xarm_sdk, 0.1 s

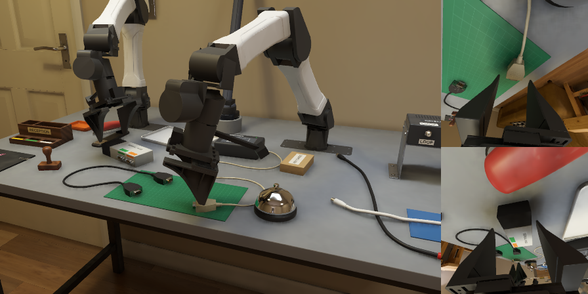R 306 -225 54, 14 35 -93, -94 33 -2, 75. L 505 137 37, 13 -28 -95, 91 41 1, 52. Camera 1116 413 384, -87 -34 -35, -36 93 0
right.set_servo_cartesian([306.1, -224.7, 53.7, -179.0, 21.9, -109.1])
right.set_gripper_position(850)
left.set_servo_cartesian([504.9, 137.1, 36.6, 179.7, 18.3, 114.0])
left.set_gripper_position(589)

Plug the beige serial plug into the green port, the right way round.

right.set_servo_cartesian([306.1, -223.5, 35.3, -179.7, 21.9, -109.4])
right.set_gripper_position(824)
left.set_servo_cartesian([504.9, 135.6, 24.6, 179.7, 18.9, 113.5])
left.set_gripper_position(538)
